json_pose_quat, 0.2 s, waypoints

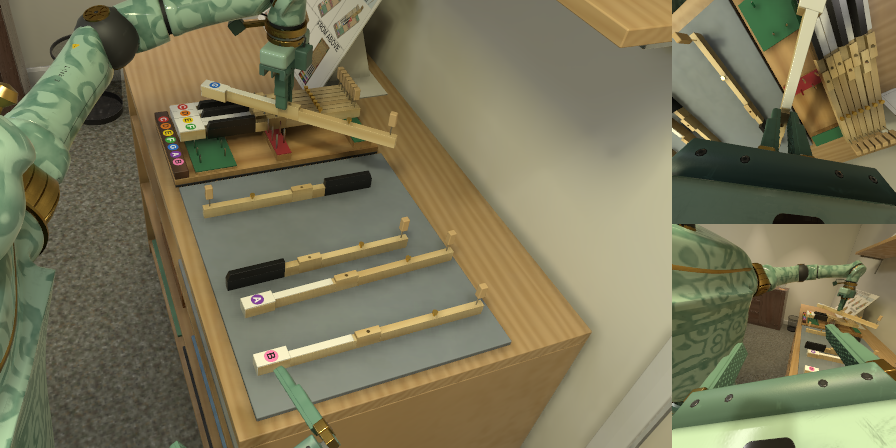R 396 -62 241, -41 91 -7, 83 41 38, 110. L 488 609 166, 2 0 -100, 46 89 1, 11. Base. Camera 399 -382 814, 15 71 -69, 99 -12 10
{"right": {"position": [0.396, -0.062, 0.241], "rotation": [0.489, -0.269, -0.681, -0.474], "gripper": 0.110}, "left": {"position": [0.488, 0.609, 0.166], "rotation": [0.010, 0.234, 0.972, 0.000], "gripper": 0.011}, "base": [0.000, 0.000, 0.000]}

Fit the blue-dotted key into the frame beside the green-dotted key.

{"right": {"position": [0.395, -0.062, 0.241]}, "left": {"position": [0.474, 0.634, 0.165], "rotation": [0.014, 0.066, 0.998, 0.000], "gripper": 0.000}}
